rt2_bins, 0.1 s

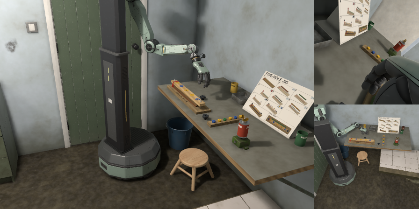R 228 -608 128, -1 -3 -100, -27 -96 3, 54, tips 19 19 148, 30 92 150, 8 93 150, -13 48 80. Base. Camera -1307 -1752 854, 62 66 -43, 73 -68 2

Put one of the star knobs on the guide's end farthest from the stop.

0 131 126 127 128 128 135 135 128 128 128 128 128 128 128 128 128 128 128 128 128 128 128
